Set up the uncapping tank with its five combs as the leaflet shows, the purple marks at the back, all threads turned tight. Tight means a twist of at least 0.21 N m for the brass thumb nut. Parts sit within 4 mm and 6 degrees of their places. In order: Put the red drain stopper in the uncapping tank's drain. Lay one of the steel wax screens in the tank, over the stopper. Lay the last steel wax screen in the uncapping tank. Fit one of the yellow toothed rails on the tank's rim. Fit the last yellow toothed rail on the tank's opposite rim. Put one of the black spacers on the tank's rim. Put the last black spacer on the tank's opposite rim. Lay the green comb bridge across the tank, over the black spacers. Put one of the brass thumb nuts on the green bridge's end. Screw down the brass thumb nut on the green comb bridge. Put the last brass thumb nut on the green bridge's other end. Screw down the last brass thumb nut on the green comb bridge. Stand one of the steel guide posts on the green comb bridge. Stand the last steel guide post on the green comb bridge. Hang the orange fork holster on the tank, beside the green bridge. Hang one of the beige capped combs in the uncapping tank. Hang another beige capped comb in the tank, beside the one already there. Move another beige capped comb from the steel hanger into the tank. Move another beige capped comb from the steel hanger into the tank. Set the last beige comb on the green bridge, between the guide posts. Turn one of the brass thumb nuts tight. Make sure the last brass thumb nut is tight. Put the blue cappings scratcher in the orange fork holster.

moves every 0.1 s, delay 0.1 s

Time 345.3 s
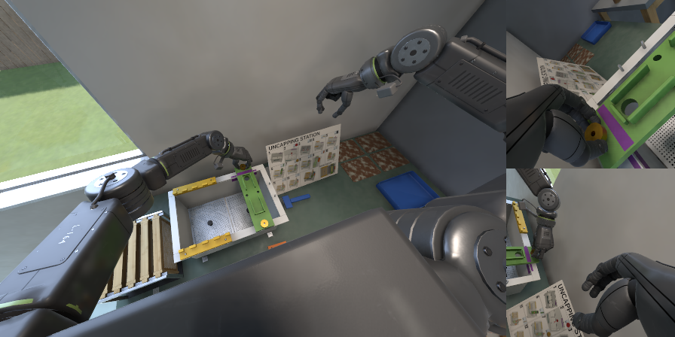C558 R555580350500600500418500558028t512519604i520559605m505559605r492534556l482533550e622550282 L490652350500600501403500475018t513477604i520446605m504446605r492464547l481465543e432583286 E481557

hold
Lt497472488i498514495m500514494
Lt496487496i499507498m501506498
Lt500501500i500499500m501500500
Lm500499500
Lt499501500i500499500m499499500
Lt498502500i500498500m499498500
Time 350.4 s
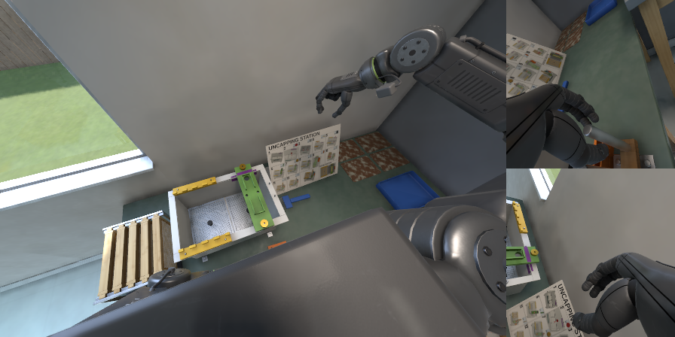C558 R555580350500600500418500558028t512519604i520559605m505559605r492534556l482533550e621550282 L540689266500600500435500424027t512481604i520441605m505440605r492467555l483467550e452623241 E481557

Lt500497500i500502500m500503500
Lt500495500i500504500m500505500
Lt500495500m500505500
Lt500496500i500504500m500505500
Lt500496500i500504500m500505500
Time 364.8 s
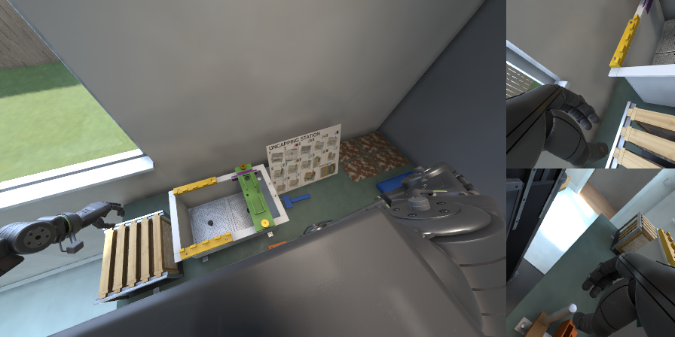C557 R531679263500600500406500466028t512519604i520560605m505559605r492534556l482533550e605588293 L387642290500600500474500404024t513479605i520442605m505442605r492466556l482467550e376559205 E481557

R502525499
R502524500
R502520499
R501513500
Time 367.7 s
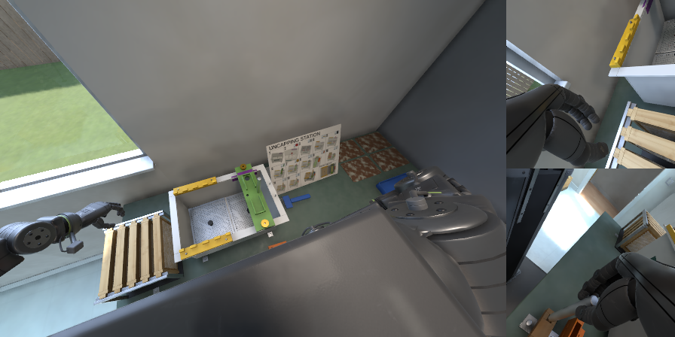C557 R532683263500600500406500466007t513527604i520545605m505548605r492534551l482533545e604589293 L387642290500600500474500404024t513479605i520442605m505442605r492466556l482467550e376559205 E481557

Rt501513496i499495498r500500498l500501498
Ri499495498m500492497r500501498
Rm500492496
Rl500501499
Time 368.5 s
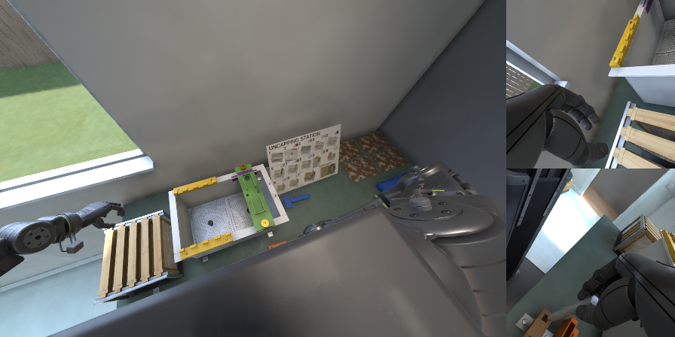C557 R532678265499600500408500461006t513528604i520544605m505548605r492535547l482535543e604585297 L387642290500600500474500404024t513479605i520442605m505442605r492466556l482467550e376559206 E481557

R507457527500483500500r499501499
R509457527500482500500e487446540
R510459527500483499500e498451522
R510456527501483499500e510457503
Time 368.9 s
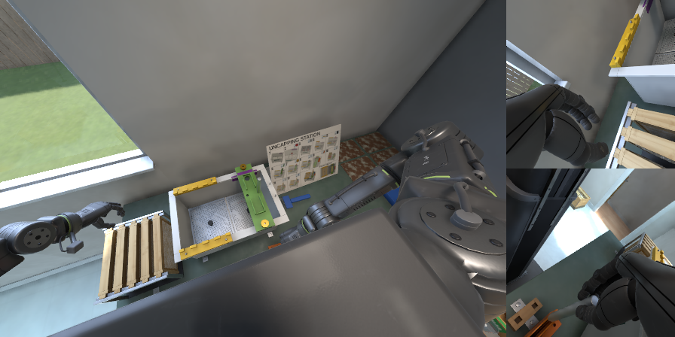C558 R535663275499600501418500443006t513528604i520544605m505548605r491536547l482535543e602567309 L387642290500600500474500404024t513479605i520442605m505442605r492466556l482467550e376559205 E481557

R509451529500481500500e520464488
R508446530499478500500e525474478
R508444530499477501500e525484473
R509444531499477501500e519490477
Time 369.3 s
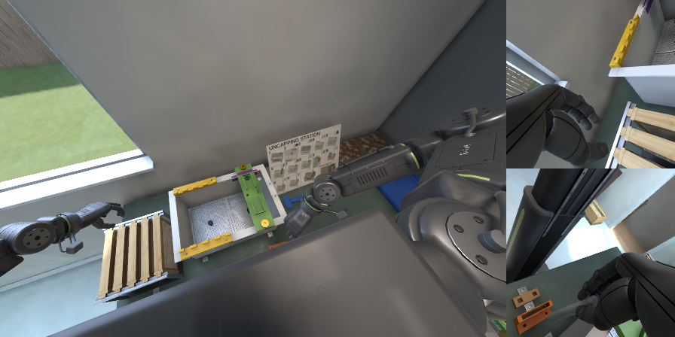C557 R538645286499600501435500424006t513528604i520544605m505548605r491536547l482535543e610557303 L387642290500600500474500404024t513479605i520442605m505442605r492466556l482467550e376559205 E481557

R510445533500478500500e511492485
R510445533500478500500
R510444532500479500500
R506443528500480500500
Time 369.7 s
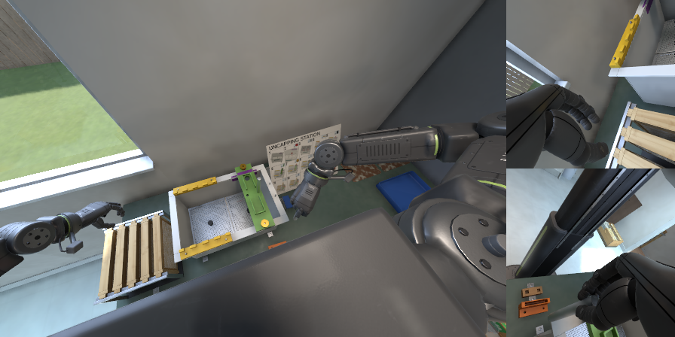C558 R541625298498600501457500410006t513528604i520544605m505548605r491536547l482535543e614553298 L387642290500600500474500404024t513479605i520442605m505442605r492466556l482467550e376559205 E481557

R501442524500481499500e492483512 Le500500499
R483453521500485499500e479482528
R464468519500489500500t499513496i499497499e463480542 L500499499
R447483518500492500500e449478551
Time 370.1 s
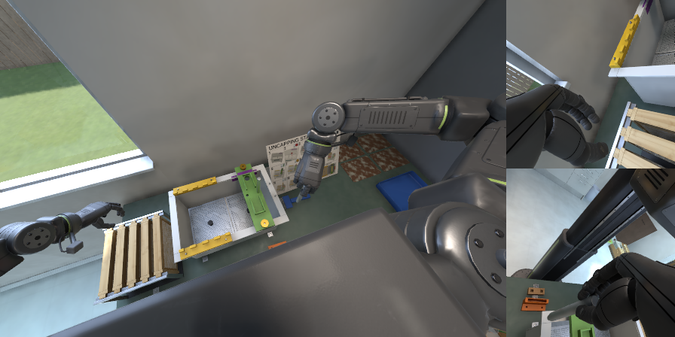C557 R536608306498600500475500403006t513528604i520544605m505548605r491536547l482535543e607547306 L387642290500600500474500404024t513479605i520442605m505442605r492466556l482467550e376559205 E481557

R440490518501493500500e440480550
R438493518501494500500t500512496i499496498m499491495e437484544
R439494516501495501500
R441497515501498501500
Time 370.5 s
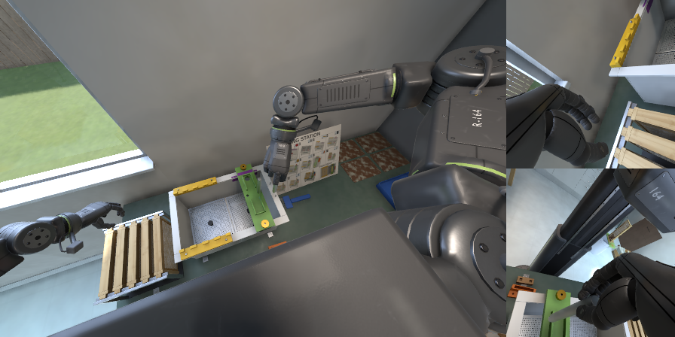C558 R515605312498600500483500401005t512528604i520544605m504548605r491536547l482535543e586541322 L387642290500600500474500404024t513479605i520442605m505442605r492466556l482467550e377559205 E481557

R445500514500502502500
R457507511500509502500e462504514
R471513508500516501500
R485516504501521501500
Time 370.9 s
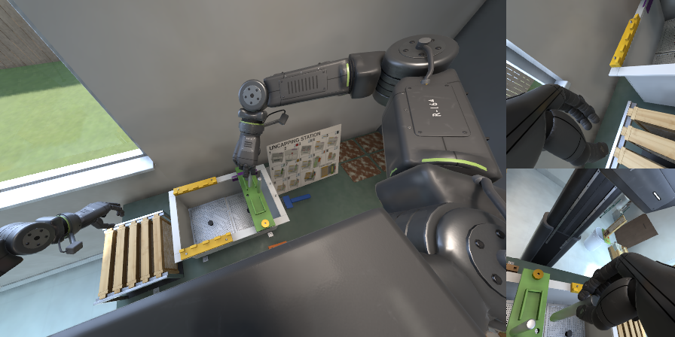C558 R498607317498600500475500403005t512528604i520544604m504548605r491536547l482535543e572542328 L387642290500600500474500404024t513479605i520442605m505442605r492466556l482467550e377559205 E481557

R495517502501523501500
R500518500500523502500
R502518499500522501500
R502518499500522501500
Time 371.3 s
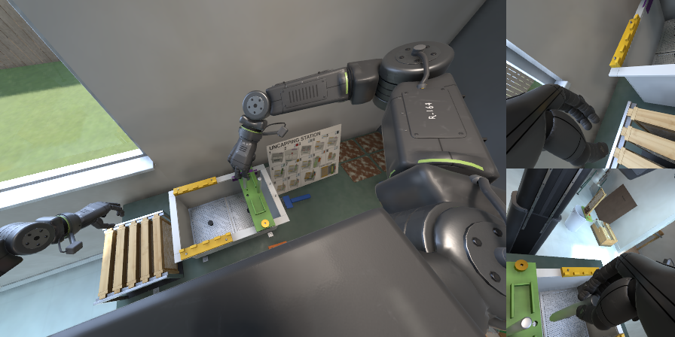C558 R496614317497600501449500414005t512528604i520544604m504548605r491536547l482535543e575545327 L387642290500600500474500404024t513479605i520442605m505442605r492466556l482467550e376559205 E481557

R501518499500522501500
R501519499500522501500
R501520499500521501500t499512495i499498499
R501521499500515500500
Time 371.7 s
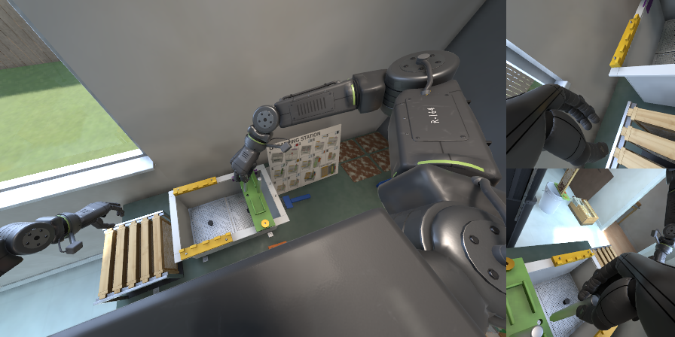C558 R496621317497600502428499431005t512528604i520544604m504548605r491536547l482535543e579547326 L387642290500600500474500404024t513479605i520442605m505442605r492466556l482467550e377559205 E481557

R501521499500508500500
R501515499
Rt499510497
Rt498507498i500499500m501492496
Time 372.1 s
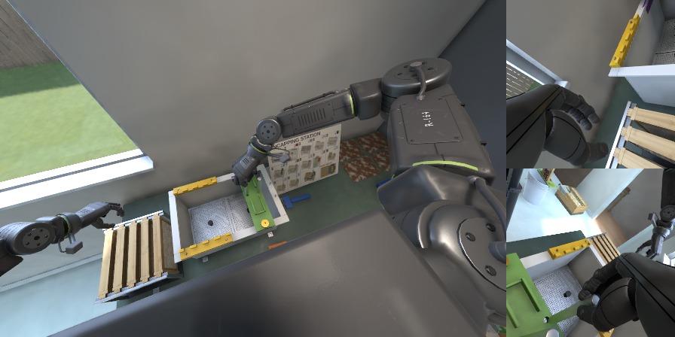C558 R496627317497600502423499436005t512528603i519544604m504548605r491536547l482535543e579550326 L387642290500600500474500404024t513479605i520442605m505442605r492466556l482467550e377559205 E481557

hold
hold
hold
R503500498
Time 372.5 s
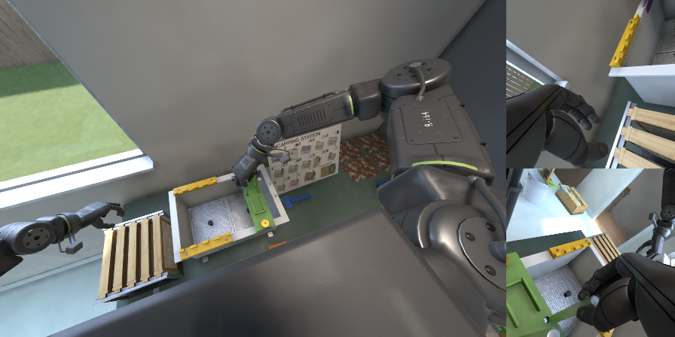C558 R496627317497600502423499436007t511527604i520544605m505548605r491536547l482535543e579550326 L387642290500600500474500404024t513479605i520442605m505442605r492466556l482467550e376559205 E481557

R504500497
R504501497
R503501497t500509497
R502501498
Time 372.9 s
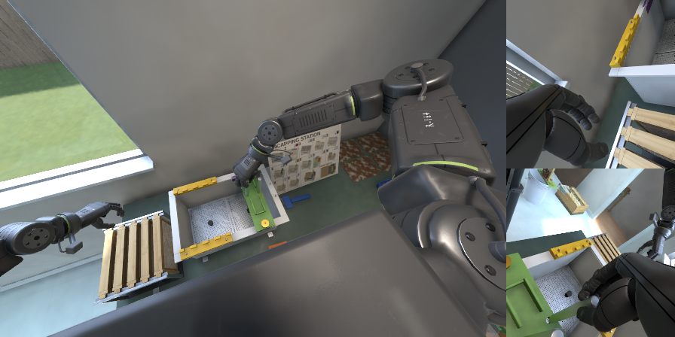C558 R497627317497600502423499436007t511527604i520544605m505548605r491536547l482535543e580550326 L387642290500600500474500404024t513479605i520442605m505442605r492466556l482467550e376559205 E481557

hold
hold
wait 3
R500501499
R500503499
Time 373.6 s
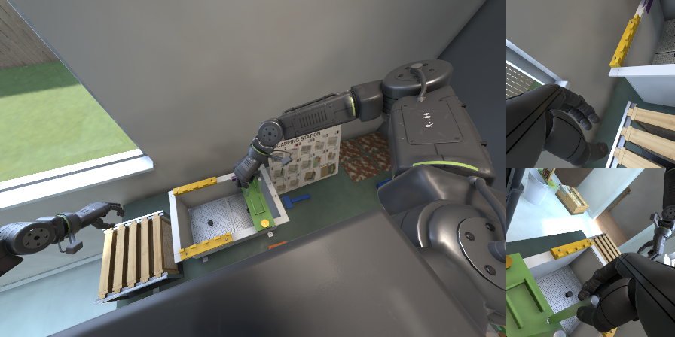C558 R497627317497600502423499436006t511527604i520544605m505548605r491536547l482535543e580550326 L387642290500600500474500404024t513479605i520442605m505442605r492466556l482467550e376559205 E481557

R501504499
R501505499t501509498
R501505499
R501506499
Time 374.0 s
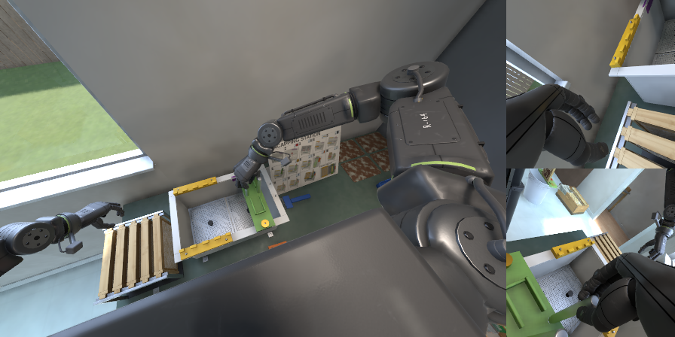C558 R497629317497600502423499436007t512527604i520544605m505548605r491536547l482535543e579551326 L387642290500600500474500404024t513479605i520442605m505442605r492466556l482467550e376559205 E481557

R501505499
R501505499
R501504499
hold
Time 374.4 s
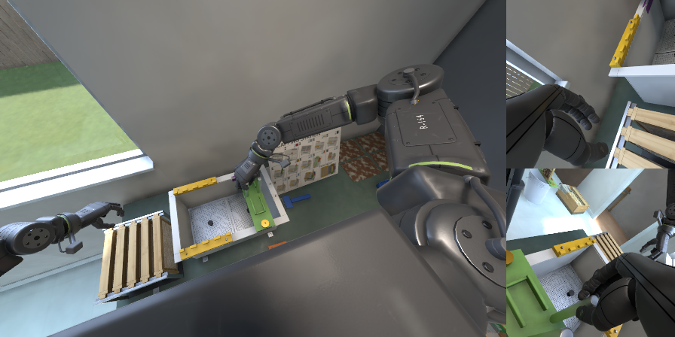C558 R497631317497600502423499436006t512527604i520544605m505548605r491536547l482535543e579553326 L387642290500600500474500404024t513479605i520442605m505442605r492466556l482467550e376559205 E481557

hold
Rt500507498m500494497
Rt500502499m500498499
Rt500499500i500501500m500501500
Rt500499500i500502500m500501500
Rt500498500i500503500m500502500
Rt500498500i500503500m500502500
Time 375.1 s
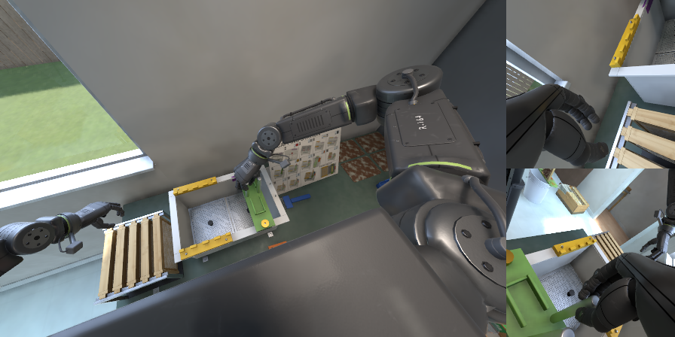C558 R497632317497600502423499436011t512525604i520546605m505549605r491536547l482535543e579553326 L387642290500600500474500404024t513479605i520442605m505442605r492466556l482467550e376559205 E481557

Rt500495500i500507500m500507500r500499501l500500501
Rt500495500i500510500m500507500l501498502
Rt501498500r500500504l500498504
Rr500499503l500499503
